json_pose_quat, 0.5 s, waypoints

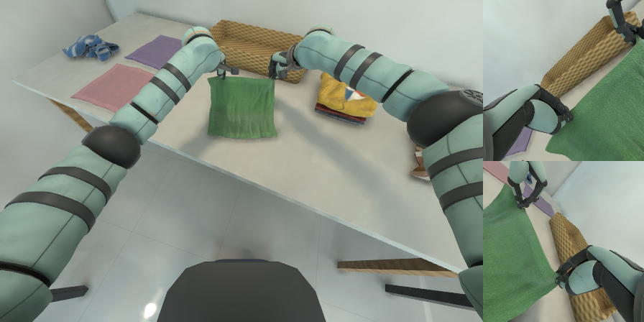R 758 -113 95, 18 8 -98, 89 42 20, 0, tips 12 40 102, 18 48 106, 4 39 101. L 759 66 97, 21 -2 -98, -97 10 -21, 0, tips 11 -43 100, 17 -40 103, 2 -47 105. Base. Head 0 45. Camera 202 -1 467, 51 0 -86, 0 -100 0
{"right": {"position": [0.758, -0.113, 0.095], "rotation": [0.056, 0.533, 0.840, 0.085], "gripper": 0.000, "thumb": [0.012, 0.040, 0.102], "index": [0.018, 0.048, 0.106], "middle": [0.004, 0.039, 0.101]}, "left": {"position": [0.759, 0.066, 0.097], "rotation": [0.068, -0.667, 0.738, -0.078], "gripper": 0.000, "thumb": [0.011, -0.043, 0.100], "index": [0.017, -0.040, 0.103], "middle": [0.002, -0.047, 0.105]}, "base": [0.000, 0.000, 0.000], "head": [-0.001, 0.780]}

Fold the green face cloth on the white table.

{"right": {"position": [0.747, -0.113, 0.100], "rotation": [0.057, 0.531, 0.841, 0.088], "thumb": [0.017, 0.063, 0.088], "index": [0.016, 0.025, 0.094], "middle": [0.004, 0.036, 0.100]}, "left": {"position": [0.748, 0.067, 0.101], "rotation": [0.074, -0.666, 0.737, -0.082], "thumb": [0.017, -0.062, 0.088], "index": [0.016, -0.026, 0.094], "middle": [0.004, -0.036, 0.099]}, "head": [0.001, 0.779]}
